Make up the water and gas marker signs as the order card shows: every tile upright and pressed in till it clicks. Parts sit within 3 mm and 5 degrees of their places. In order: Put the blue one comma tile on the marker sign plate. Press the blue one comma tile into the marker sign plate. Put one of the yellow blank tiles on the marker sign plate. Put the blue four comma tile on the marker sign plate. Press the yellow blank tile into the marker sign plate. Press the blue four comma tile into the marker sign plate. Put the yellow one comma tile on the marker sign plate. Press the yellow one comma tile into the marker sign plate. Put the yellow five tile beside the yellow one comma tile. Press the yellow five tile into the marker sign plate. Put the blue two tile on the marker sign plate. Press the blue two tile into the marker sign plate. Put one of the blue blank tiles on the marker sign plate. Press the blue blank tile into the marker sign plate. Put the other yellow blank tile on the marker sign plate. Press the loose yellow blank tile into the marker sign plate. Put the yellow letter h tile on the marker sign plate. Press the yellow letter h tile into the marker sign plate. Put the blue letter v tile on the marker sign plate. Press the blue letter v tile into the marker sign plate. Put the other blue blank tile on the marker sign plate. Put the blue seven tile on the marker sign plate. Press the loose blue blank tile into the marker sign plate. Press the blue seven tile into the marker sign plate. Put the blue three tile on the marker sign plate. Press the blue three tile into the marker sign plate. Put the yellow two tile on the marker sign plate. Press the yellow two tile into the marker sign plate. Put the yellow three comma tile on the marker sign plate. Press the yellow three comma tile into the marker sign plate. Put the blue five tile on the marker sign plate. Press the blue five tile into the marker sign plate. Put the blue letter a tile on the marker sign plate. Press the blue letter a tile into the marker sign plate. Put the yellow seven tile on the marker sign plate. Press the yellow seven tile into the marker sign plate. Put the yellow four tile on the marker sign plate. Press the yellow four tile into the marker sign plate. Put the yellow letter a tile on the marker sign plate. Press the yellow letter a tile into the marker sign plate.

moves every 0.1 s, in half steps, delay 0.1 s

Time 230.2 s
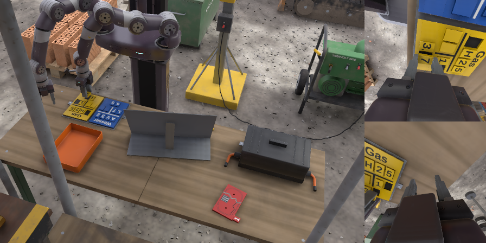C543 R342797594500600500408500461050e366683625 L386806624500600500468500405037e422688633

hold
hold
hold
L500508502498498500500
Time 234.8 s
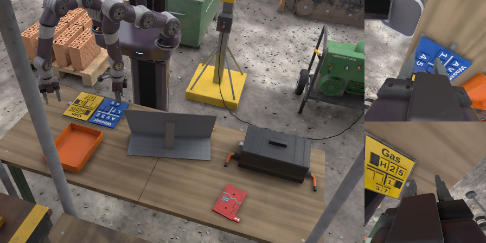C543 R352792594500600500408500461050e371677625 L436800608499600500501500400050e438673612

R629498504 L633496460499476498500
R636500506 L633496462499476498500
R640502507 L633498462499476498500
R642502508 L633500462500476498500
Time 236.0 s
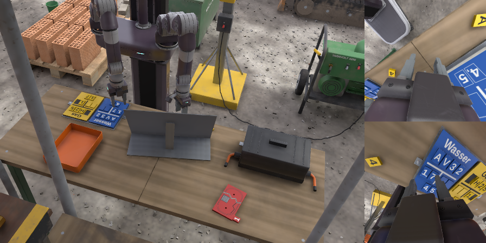C543 R437796595499600500408499461050e427675621 L520801582499600500550500414050e516673585

R626516506 L620504461500476500500
R616514505499498498500 L611504465498478500500
R598514505 L595506472499480498500
R579514505 L577508478499484498500
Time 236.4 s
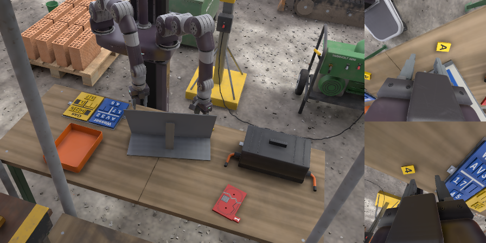C543 R463799595499600500408499460050e444682624 L544802574499600500564501423050e533677591

R555518503 L551512484500488498500
R533522502 L531516491500492498500
R515516499 L515514496
R504508501 L504508499
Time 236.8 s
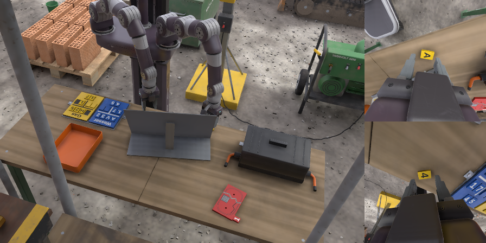C543 R474804595500600500408500460050e451688626 L554806571499600501570501428050e539682592

hold
R499500504
hold
hold
hold
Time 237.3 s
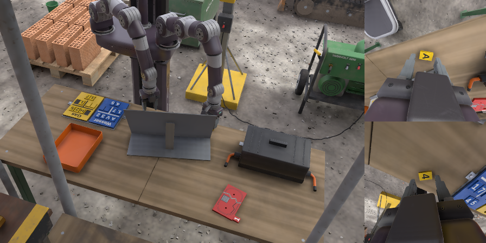C543 R474804595500600500408500460050e452689626 L555807570500600500570500428050e540683592

hold
hold
R495500503 L495498503
hold
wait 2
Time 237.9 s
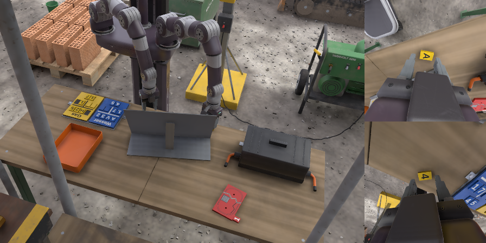C543 R474805595500600500408500460050e451689626 L554807570500600500570500428050e539683591

R498510500500506500500
R498524500500512500500
R498528500
R498524501
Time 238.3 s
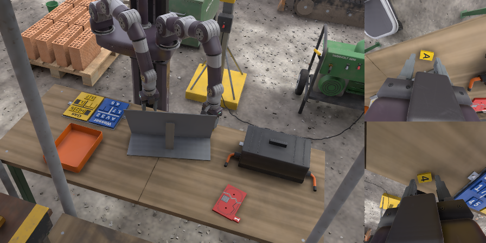C543 R474808594500600500406500465050e452692625 L554807571500600500570500428050e539683591

R498516501
R497508503
R500502502
R500500502500500500476
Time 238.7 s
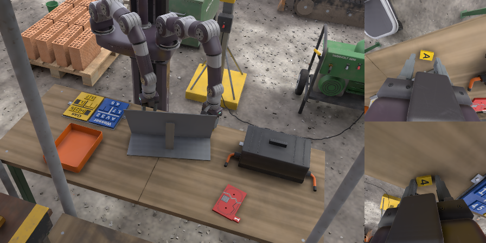C543 R473811594500600500406500465050e452695624 L554807570500600500570500428050e539683591

R500498502
hold
hold
hold
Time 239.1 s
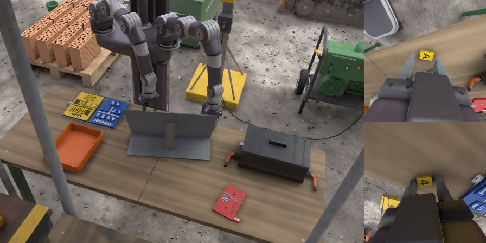C543 R474811594500600500406500465038e452695624 L554807570500600500570500428050e539683591

hold
R500496502
R500486502
R497476503
R486466505
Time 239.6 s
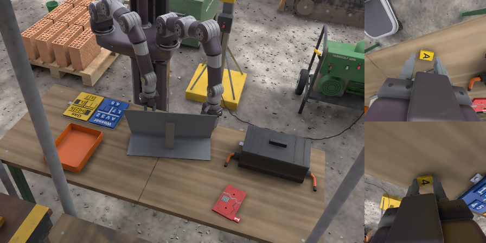C543 R474810594500600500406500465037e452695624 L554807570500600500570500428050e539683591

R471462508500496500500
R448466510500490500500
R423474514500484500500
R397478518500478500500
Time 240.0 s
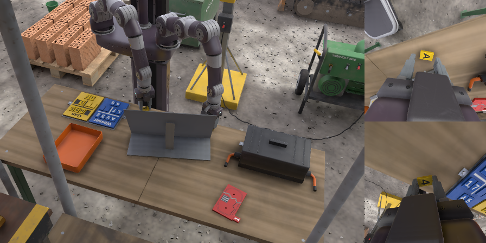C543 R466803596500600500408500460037e448687625 L554807571500600500570500428050e539683591

R379482522502472500500
R372486527501468502500
R370490526500468502500
R370492526500468502500
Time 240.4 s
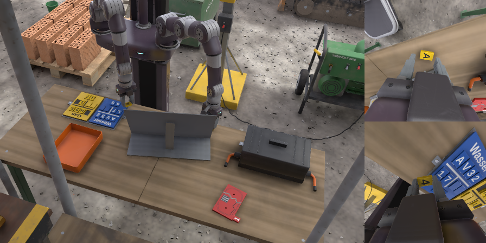C543 R441800601501600500418501442037e434678623 L554807570500600500570500428050e540683591

R371496524500468502500
R371498524500468502500
R369500524500468502500
R368504526502468500500
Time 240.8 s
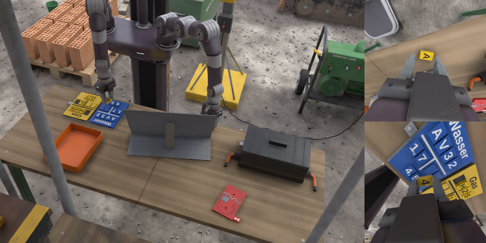C543 R414799606501600500434500425037e415674621 L554807570500600500570500428050e540683591

R371504524502468500500
R379504522500466500500e403506518 Le500500500
R390506521498468500500
R405506518498472501500
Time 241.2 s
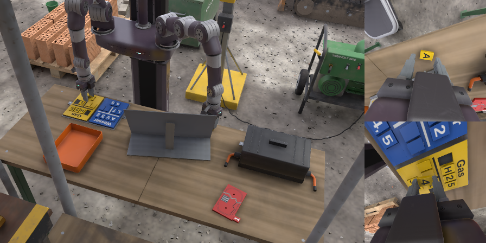C543 R388800611501600500454501411037e394675622 L554807570500600500570500428050e540683592

R422508516500478502500
R446516512500484502500 L500498502
R466520506500488500500
R483516504
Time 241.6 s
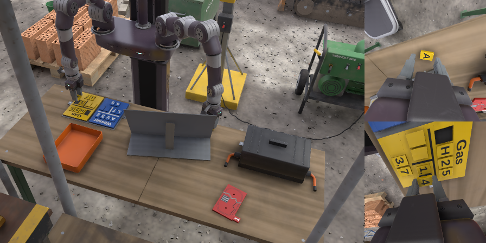C543 R374803614500600500467500406037e381677626 L554807571500600500570500428050e540683592

R495510503
hold
R500500502
hold
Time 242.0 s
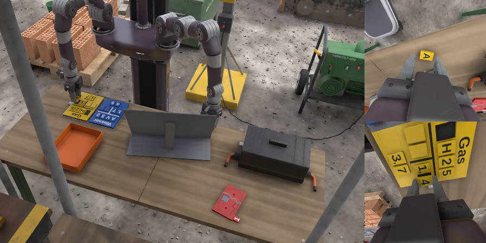C543 R373805614500600500468500405037e379680625 L554807571500600500570500428050e540683592

hold
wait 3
R497506503500498502500
R495514505
R497518505
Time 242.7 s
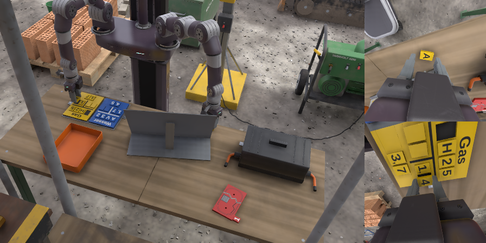C543 R373806614500600500469500405037e379680625 L554807571500600500570500428050e540683592

R497518503
R498514501e501516502 Le502500500
R500510502498500500510e501514502
R500508502498500500508e500510502
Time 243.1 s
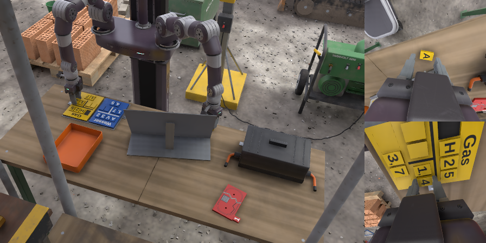C543 R373809614499600500469500405037e379684625 L554807571500600500570500428050e540683592

R498504501e498504500
Re500500500
R498498501500500500500
R500488502
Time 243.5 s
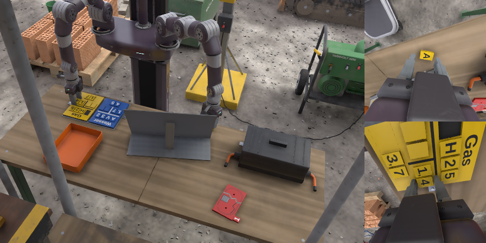C543 R373810614500600500469500405045e378685625 L554807571500600500570500428050e540683592

R502478500
R502482500
hold
R500500502
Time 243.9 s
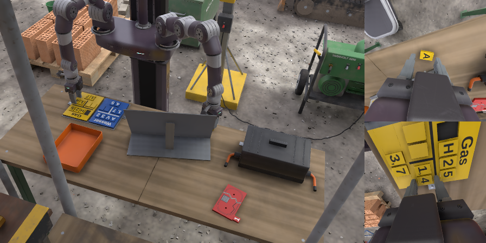C543 R373807614500600500469500405045e379682626 L554807571500600500570500428050e540683592

R500500502500500500479
hold
hold
hold
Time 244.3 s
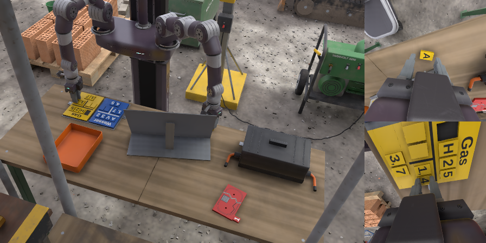C543 R373807614500600500469500405024e379682626 L554807571500600500570500428050e540683592

R497500503
R497508503
R500514502
R500518502
R500520502
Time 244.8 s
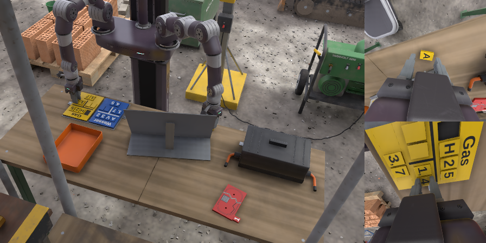C543 R373809614499600500469500405024e379683625 L554807571500600500570500428050e540683592

L498498501
hold
hold
R499520504
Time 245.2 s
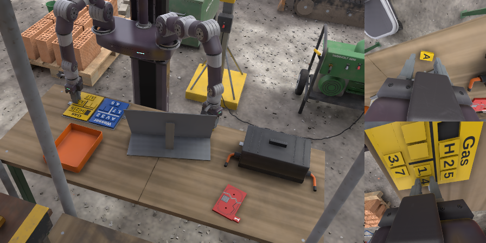C543 R373809614499600500469499405024e379684625 L554807571500600500570500428050e540683591

hold
hold
R500508502 L500508498500498500500
R500498502 L503518495
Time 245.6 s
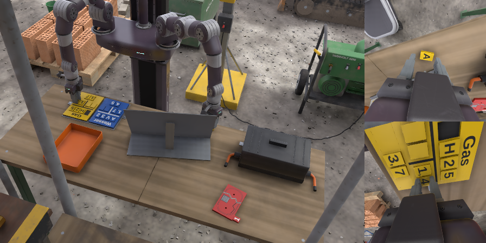C543 R373809614499600500469499405024e379684625 L554807571500600500570500428050e540683591

R501484504 L503522497
R502468507500500500526 L502520500
R508452518 L499514504498500500500
R513442530 L499508504
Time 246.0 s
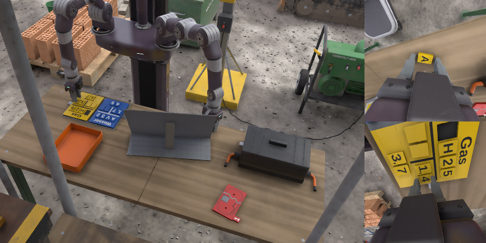C543 R373804615499600500469500405045e380680626 L555812570500600500570501429050e541688590

R520434546
R527430560 L500500502500500500476
R531432567e530434565 Le500502498
R531440567e533442570
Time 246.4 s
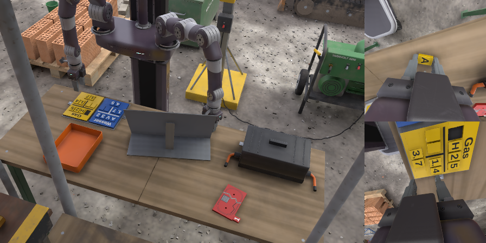C543 R379791625499600499469499405050e384667634 L555813570500600500570500429037e541689590

R527450560
R521462548 L498496501
R516482535 L498486501
R511498523 L496474501
